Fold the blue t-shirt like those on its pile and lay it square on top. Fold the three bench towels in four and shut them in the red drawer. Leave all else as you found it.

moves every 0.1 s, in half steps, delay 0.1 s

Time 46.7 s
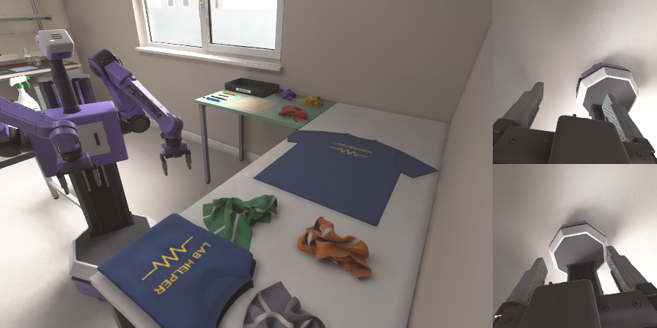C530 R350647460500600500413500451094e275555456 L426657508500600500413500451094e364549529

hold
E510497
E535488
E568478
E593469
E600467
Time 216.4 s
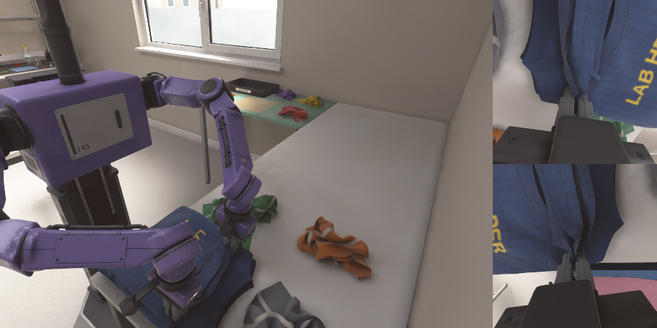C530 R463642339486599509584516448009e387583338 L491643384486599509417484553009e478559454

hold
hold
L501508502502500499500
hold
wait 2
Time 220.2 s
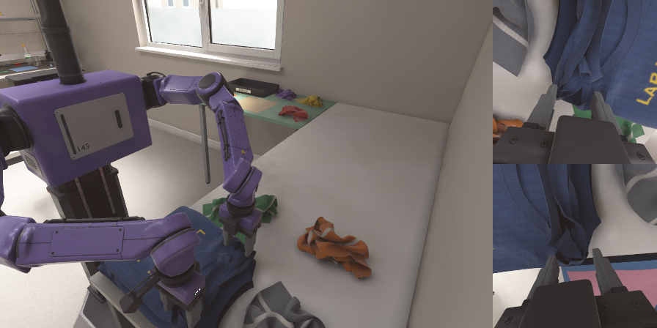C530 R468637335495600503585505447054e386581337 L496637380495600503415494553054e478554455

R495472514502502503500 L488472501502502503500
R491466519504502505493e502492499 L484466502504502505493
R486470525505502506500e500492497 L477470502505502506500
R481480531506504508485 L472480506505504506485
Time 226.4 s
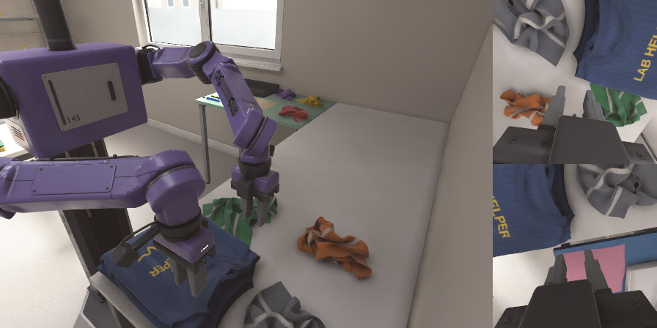C530 R476607330503600498582497442031e391554339 L506607373502600498418503557030e474533450

R481498509500502500500 L493500527500492500500
R466498515500504500500 L486500552500486500500
R451498521500506500504 L479498570500482500504
R438498527503506500500e441508466 L473498589501476502500
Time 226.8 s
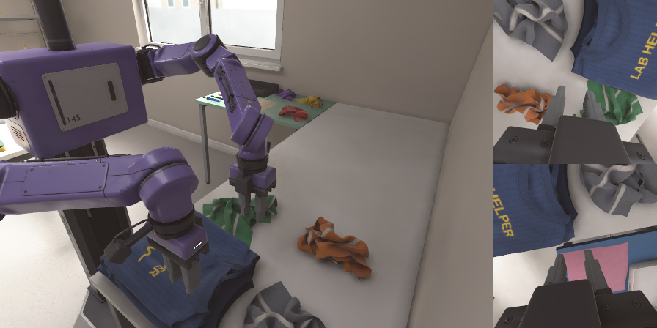C530 R471607332503600497581496441035e386554335 L504607381503600498414504551034e478526458

R431500531503506500500 L468498600501472502500e527440589
R426500531502508503500 L466498606501468502500
R426500531502508503503 L465500609500468503504
R425500532502508503500 L467500611501468504500
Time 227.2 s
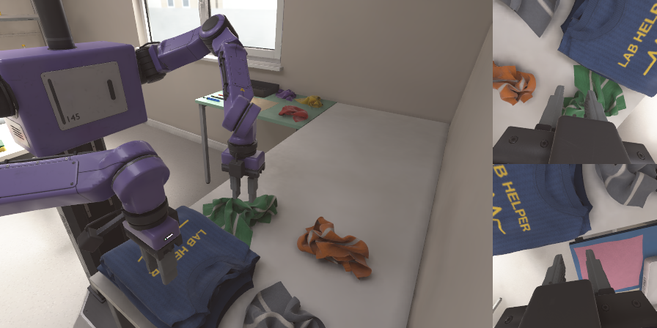C530 R457606338502600499577497437038e374555329 L498607401503600498405503532038e482515474

R425500532501508502500 L467500611502470503500
R425500532501508502500e437496481 L465498609502470503500e498462586
R426500531501508502504e439498485 L465498609502470503503e493466586
R426500531504508502500e439498487 L465500609502468503500e490470589
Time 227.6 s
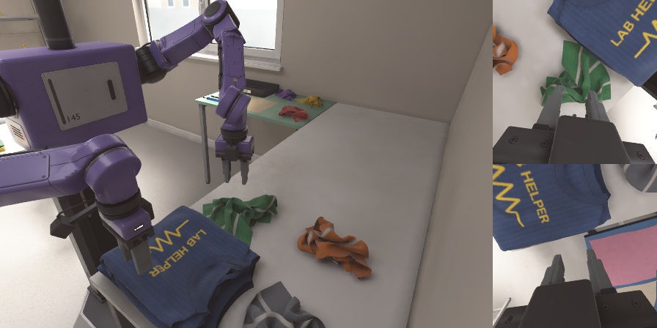C530 R446606343502600499575498434042e363554325 L492606418502600499401502517041e481508490

R426500531502508503500e440494489 L469500607501468502500e485472585
R432500529502506503500e445494493 L471500600501470502500e483478582
R440498526501506502500 L473500589501474502503e481484573
R452500520 L479500570503480500500e484490556
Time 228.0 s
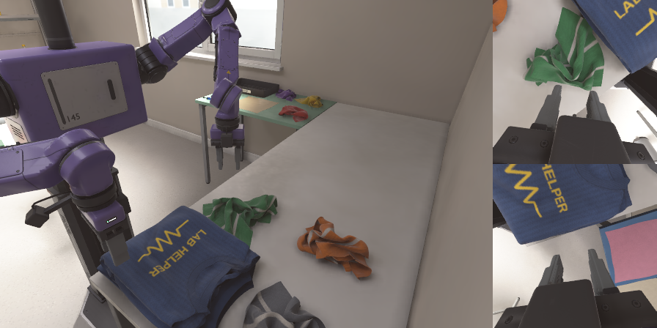C530 R433606348501600499572499430042e352553324 L487606436501600499400501498044e478503505

R466500515501504502503 L486500549503486500500e487492539
R480500507 L493500527
L498500511
hold
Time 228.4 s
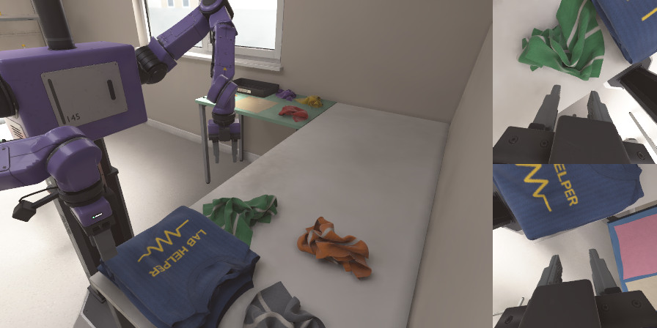C530 R429606350501600500571499429045e349553323 L485606442501600499400501492044e477502510

hold
hold
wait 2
B500500502
B500500506
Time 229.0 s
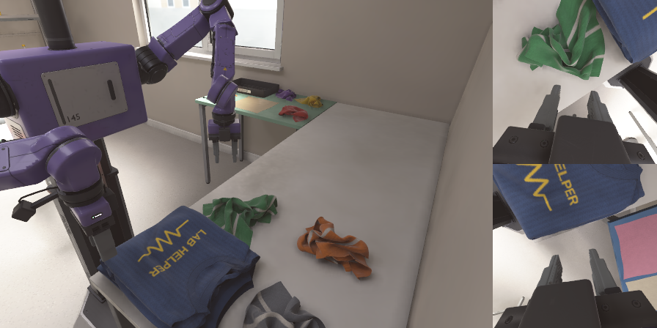C530 R429606350500600500571500429045e349552323 L485606442501600500400501492044e476502510

B500500514
B500500522
R501500502 B500500530
R502500503 L501500504 B500500537
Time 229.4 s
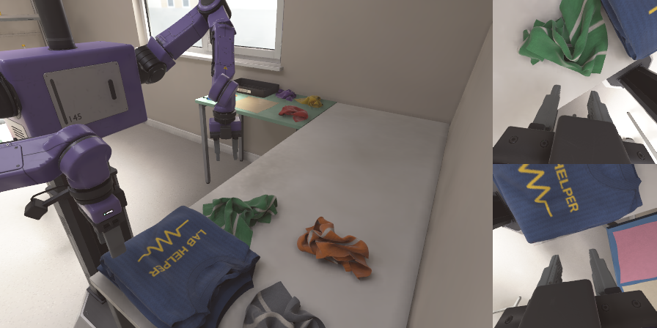C530 R435606354500600500575500433045e356552323 L485606449501600500401501487044e473502516

B500500544
B500500551
L501500502500498500500 B500500556
B500500562
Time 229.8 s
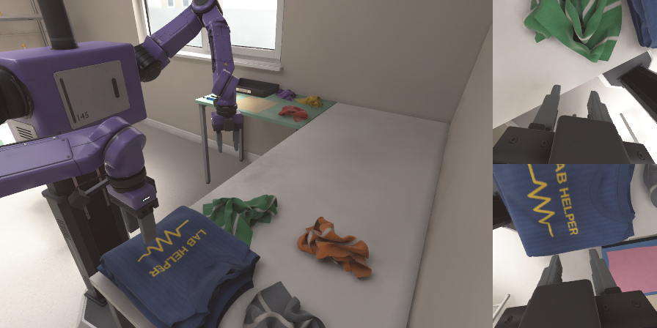C530 R449606364500600500583500445045e376553322 L485606466501600500404501473044e464502531

R501500502 B500500567
B500500572
B500500576
R501498502 B500500580
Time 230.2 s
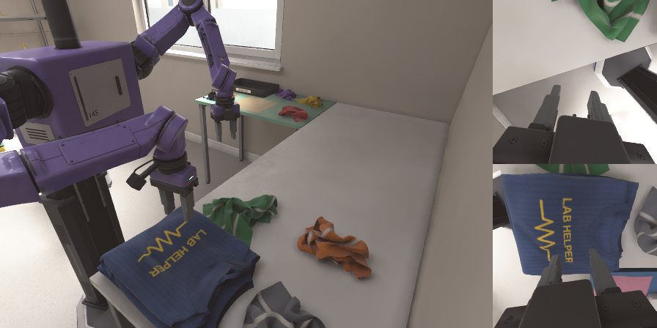C530 R466607383500600500593500463045e403553327 L481607489501600500412501453044e446502548

B500500583
B500500586
R500500500 B500500587
B500500588
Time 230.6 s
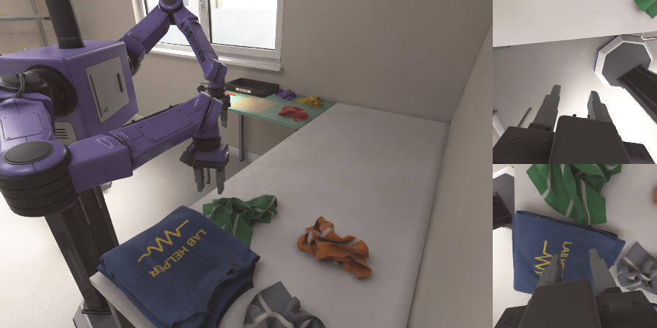C530 R481606409500600500599500486045e433552339 L469607516500600500426501433044e422502565

B500500588
L498500500 B500500589
B500500588
B500500586
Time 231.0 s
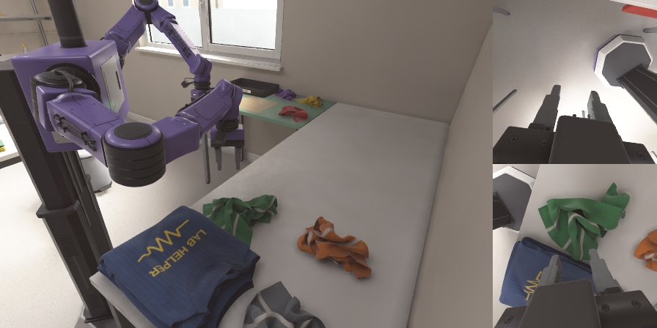C530 R489606439500600500599500512045e461553359 L451607539500600500445500416044e392502575

B500500583
B500500580
B500500576
B500500572
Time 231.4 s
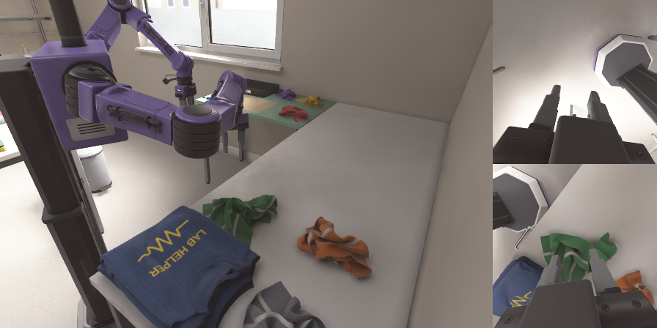C530 R490606467500600500594500534045e480553383 L429607556500600500466500406044e364502577

B500500567
B500500562
B500500556
R500500497 L501498498 B500500550
